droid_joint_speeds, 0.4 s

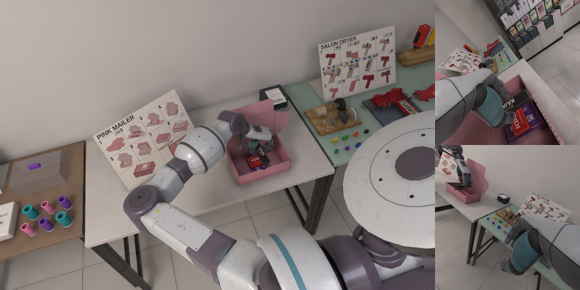R joints 86 121 -91 121 122 -35 -33, 357 -583 1063, 3 19 -98, 96 26 8, 41, tips 21 27 154, 30 89 155, 5 89 154. L joints 84 39 -80 98 92 -56 -37, 664 13 978, 6 1 -100, -3 100 1, 28, tips 22 -34 153, 30 -82 154, 6 -83 155. Torso joints 535. Base. Camera -107 327 2029, 63 -11 -77, -29 -95 -11

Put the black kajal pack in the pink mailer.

[0.00, 0.00, 0.01, 0.00, -0.01, 0.00, 0.01, 0.66, 0.000, 0.000, 0.000, 0.000, 0.000, 0.000, 0.000, 0.000, 0.000, -0.05, -0.02, 0.01, -0.12, 0.02, 0.01, -0.13, 0.89, 0.000, 0.000, 0.000, 0.000, 0.000, 0.000, 0.000, 0.000, 0.000, 0.000, 0.000, 0.000, 0.000]
